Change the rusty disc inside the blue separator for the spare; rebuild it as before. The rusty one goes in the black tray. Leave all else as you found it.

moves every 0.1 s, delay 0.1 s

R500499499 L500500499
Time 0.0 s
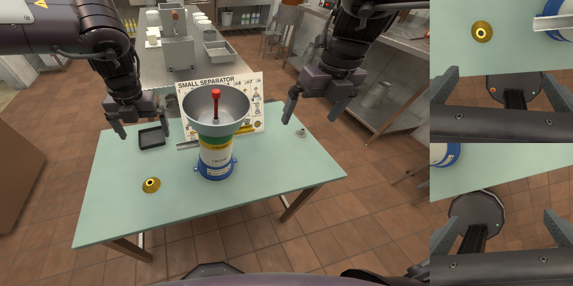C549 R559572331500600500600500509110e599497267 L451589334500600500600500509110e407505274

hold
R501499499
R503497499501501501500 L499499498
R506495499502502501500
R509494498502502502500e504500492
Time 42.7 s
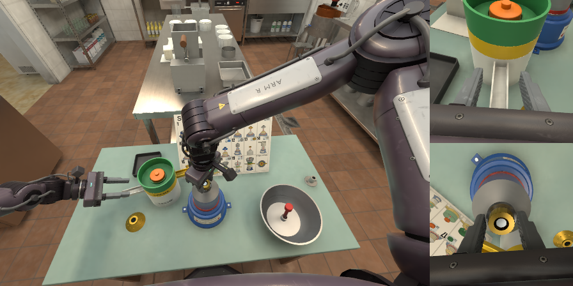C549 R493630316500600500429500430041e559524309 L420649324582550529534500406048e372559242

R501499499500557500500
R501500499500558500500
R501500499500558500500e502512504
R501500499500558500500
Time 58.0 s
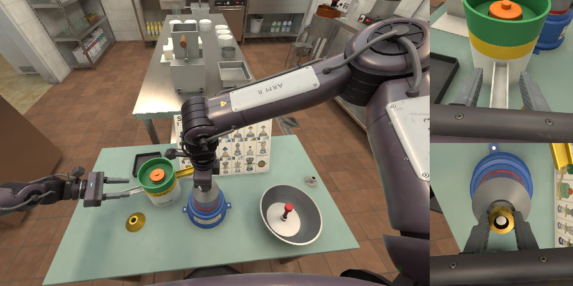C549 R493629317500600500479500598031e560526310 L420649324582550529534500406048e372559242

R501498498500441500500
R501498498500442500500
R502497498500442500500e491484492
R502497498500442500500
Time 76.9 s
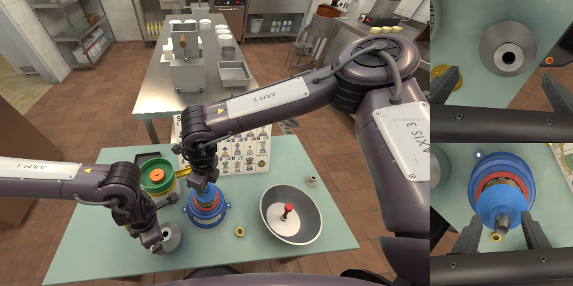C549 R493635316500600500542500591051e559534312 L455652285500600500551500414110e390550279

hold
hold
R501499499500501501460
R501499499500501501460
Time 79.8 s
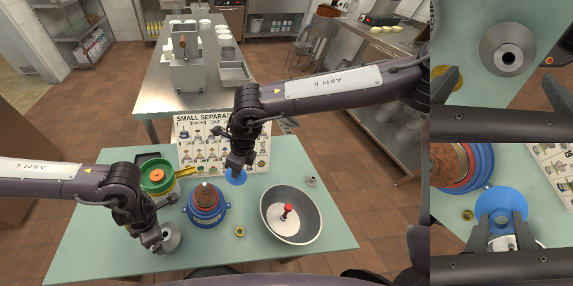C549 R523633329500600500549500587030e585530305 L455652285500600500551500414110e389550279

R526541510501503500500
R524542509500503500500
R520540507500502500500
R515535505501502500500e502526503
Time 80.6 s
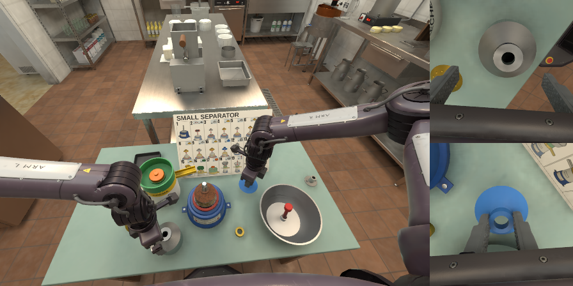C549 R536660335500600501554500584030e590548306 L455652285500600500551500414110e389550279

hold
hold
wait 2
R499499499
hold
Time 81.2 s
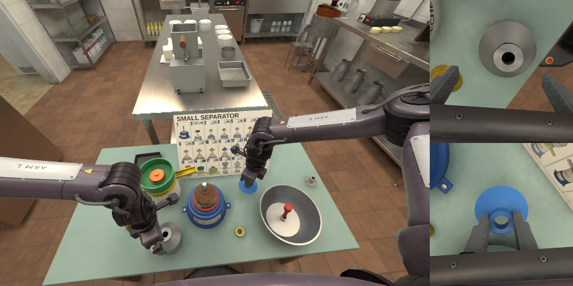C549 R536660335500600501554500584030e590548306 L455653285500600500551500414110e389550279

R499499500
hold
R500499499
hold
L502497501500500500460
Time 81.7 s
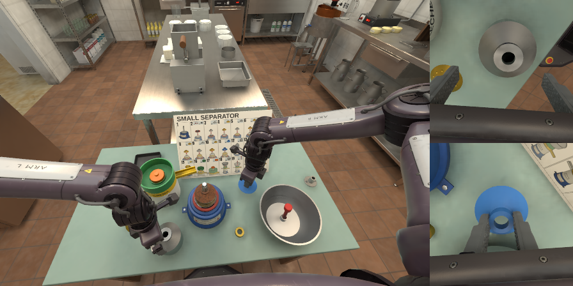C549 R535660335500600501554500584030e590548306 L455653285500600500551500414110e389550279

L505494503500500500460
L511489508501500500460
L519482515501499499500
L525475520502499498460
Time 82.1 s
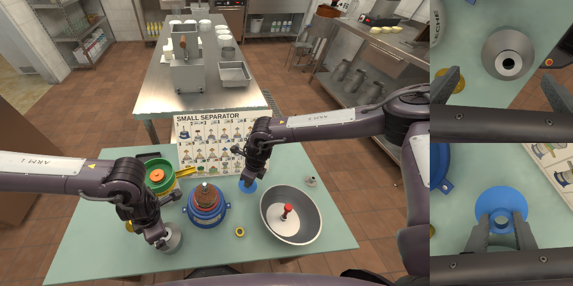C549 R536660335500600501554500584030e590548307 L459648289501600500551500414093e393548283

L529471523503498496460e515484511
L531470524503498496467e516483511
L532470525502498496500e519485512
L533471526502498495500
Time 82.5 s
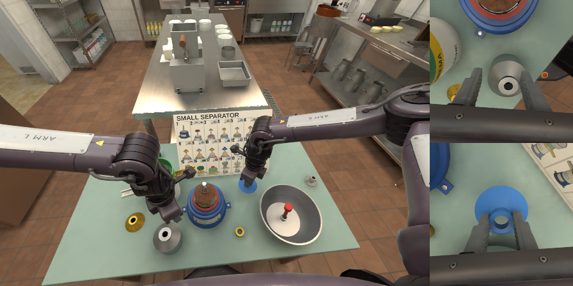C549 R535660335500600501554500584030e590548306 L473634300506600504554500416046e400540288

L533472527503498495500
L531476525503498496500
L529481522503498496500
L523490517502499497500
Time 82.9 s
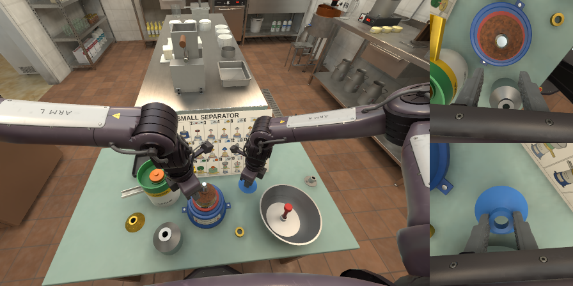C549 R535660335500600501554500584030e590548306 L485625311512599508556500417046e406537291

L514500510501499498500
L506504504
L501502501501500499500
hold
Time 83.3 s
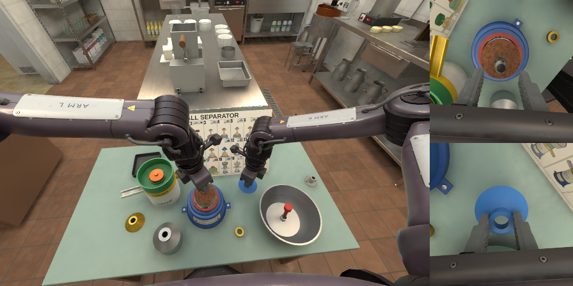C549 R535660335500600501554500584030e590548306 L491625315514599509557500418046e411537294

hold
hold
R500499499
L500501499
L500504499
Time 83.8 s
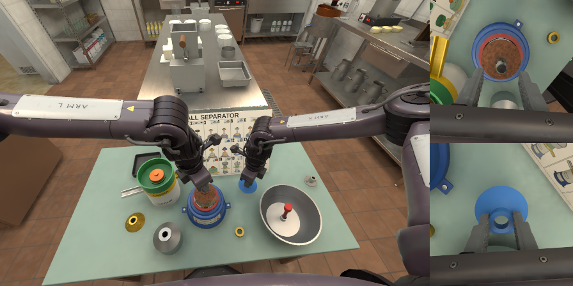C549 R535660335500600501554500584030e590548306 L490625315514598510557500418046e411537294

L500509499e504502502
L501516500
L503522501
L503522501
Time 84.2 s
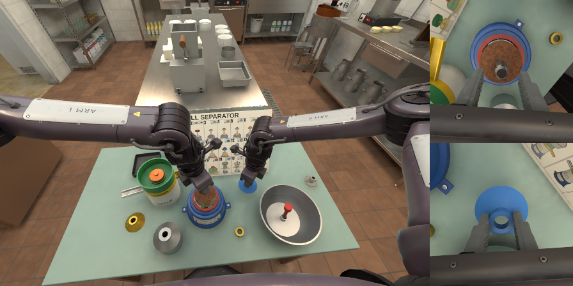C549 R535660335500600501554500584030e590548306 L491632316514599510557500418046e413540296

L502518500
L501512500
L501508499
L500503499
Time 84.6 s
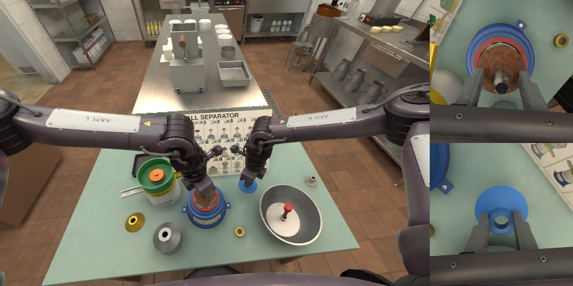C549 R535660335500600501554500584030e590548306 L492638316514598510557500418046e414544297

hold
L499499499500500500460
L500499499500500500460
L500499499500500500460
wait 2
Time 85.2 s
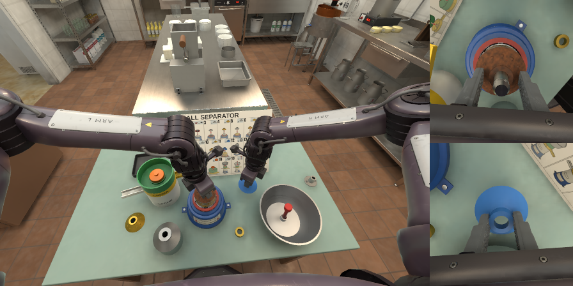C549 R535660335500600501554500584030e590548306 L492638316514599510557500418046e414544297

L499500499500500500463
hold
hold
hold
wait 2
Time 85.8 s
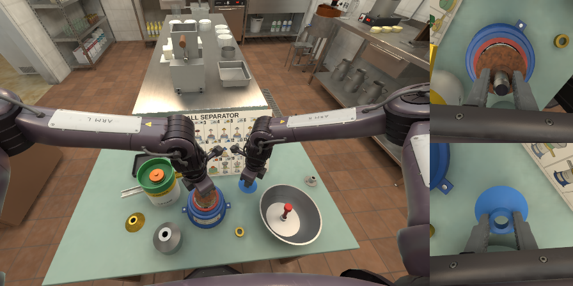C549 R535660335500600501554500584030e590548306 L492638316514599509557500418029e414544297

hold
L500494499
L500486499
L500476499
L499467499e497481495
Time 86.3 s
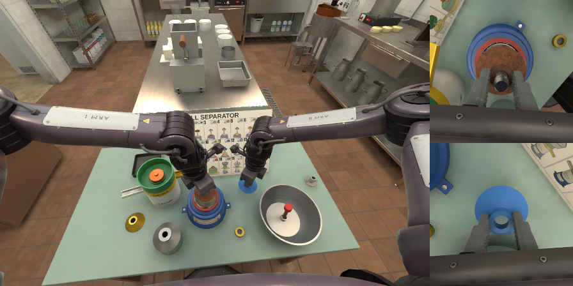C549 R535660335500600500554500584030e590548306 L492632316514599509557500418029e414541296

L499462498e497478494
L499462500e497481494
L495468507e496481493
L488474515e495477490
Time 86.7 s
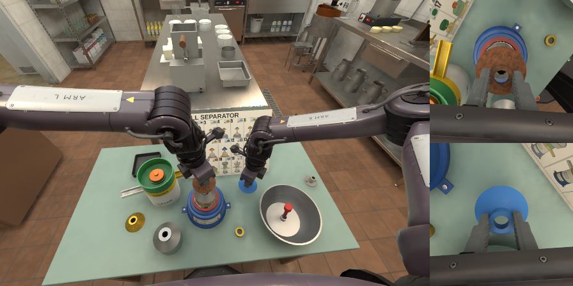C549 R535660335500600501554500584030e590548306 L491617318514599510557500418029e412532293

L479479525500499500500e491483489
L471484533e488492490
L466490535500499500500e487498491
L463495535e489500493
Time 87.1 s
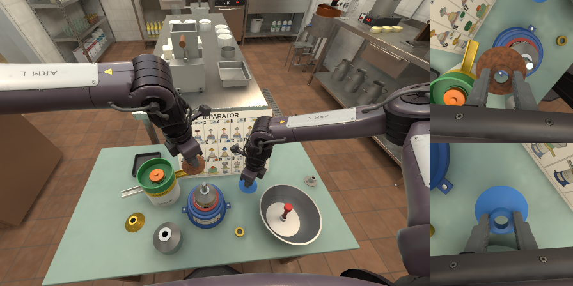C549 R535660335500600501554500584030e590548306 L480610331514599509558499418029e407527288

L461501534501498500500e491503495
L461504533
L460509531500498500500
L459513529500498501500
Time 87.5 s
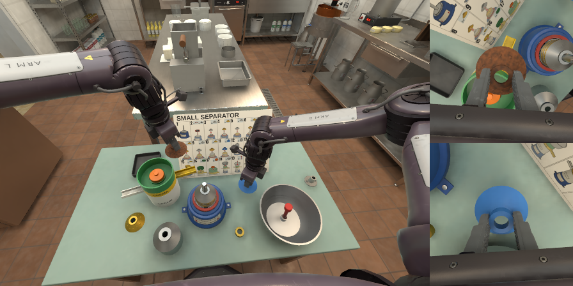C549 R535659335500600501554500584030e590548306 L465611345514598510559499420029e403528286

L460517526
L460519524501499500500
L460523522501498500500
L461526520
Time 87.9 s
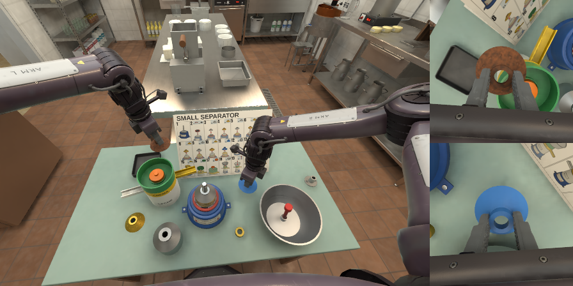C549 R536659335500600501554500584030e590548306 L444621358514599510561499421029e400534286

L464530517500498500500
L465534515500498500500
L468536513501498500500
L470539511
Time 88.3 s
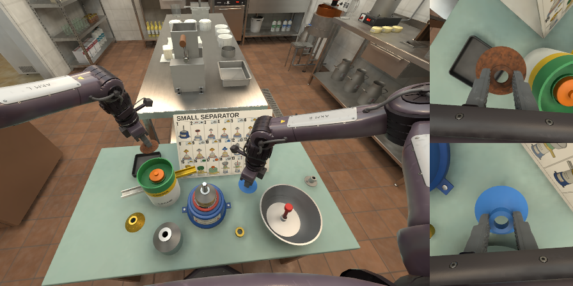C549 R536659335500600501554500584030e590548306 L431633364514599510563499422029e401540288

L474542508501499501500
L479544505500498501500
L485542503
L491538502501499500500
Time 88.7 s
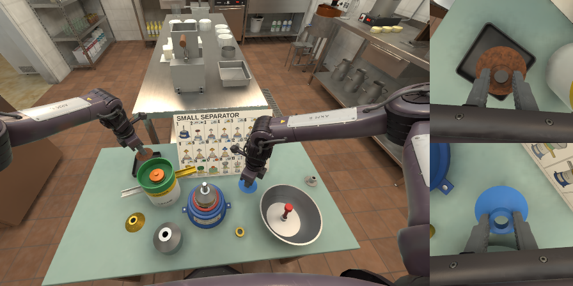C549 R536659335500600501554500584030e591548306 L420653368513599510565499424029e403551291

L495528500501499500500e512519507
L498517498e510510505
L501506498
L501501498
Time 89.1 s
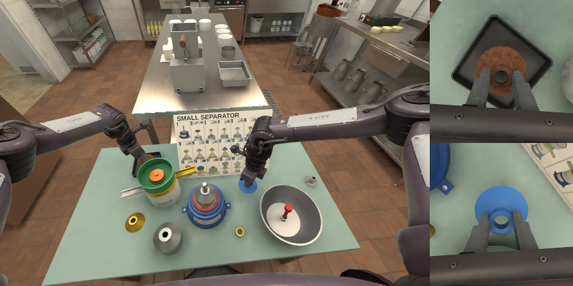C549 R536660335500600501554500584030e590548306 L418664368513599511566500425029e407559293

hold
hold
L500503499
L500508498499500501500
L500513498
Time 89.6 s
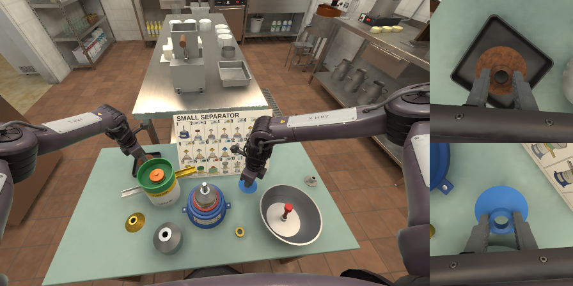C549 R536660335500600501554500584030e590548306 L418665369513599511566500425029e407560293

L501516499500500501500
L500515498
L500512498
L500507498
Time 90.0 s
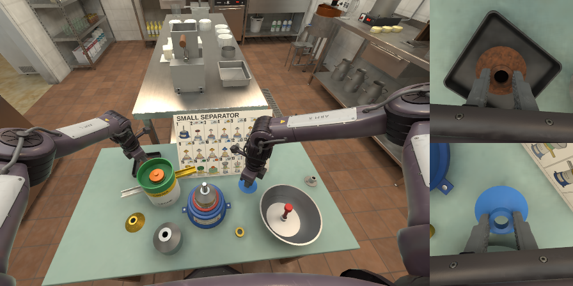C549 R536660335500600501554500584030e590548306 L417672369512599510566500425029e412566294

L501504498500500500517
hold
hold
hold
